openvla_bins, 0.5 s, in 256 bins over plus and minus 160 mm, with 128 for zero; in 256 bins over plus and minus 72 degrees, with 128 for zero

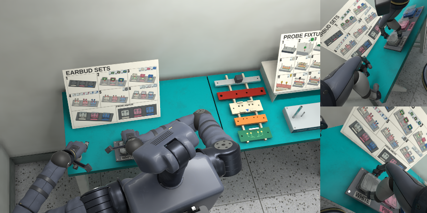R -151 177 1768, -8 52 85, -20 -84 50, 46, tips 15 14 124, 24 76 125, 6 75 125, -10 43 56, -22 42 51. L -336 223 1682, -7 51 86, -33 80 -50, 32, tips 16 -14 108, 16 -79 109, 6 -43 74, -10 -40 66, -21 -39 60. Base. Camera 1659, 7 -51 -86

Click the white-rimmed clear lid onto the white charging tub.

128 128 129 128 128 128 82 128 128 128 128 127 128 128 128 128 128 128 128 128 128 128 128 128 128 128 128 128 84 128 128 128 128 128 128 128 128 128 128 128 128 128 128 128 128 128 128
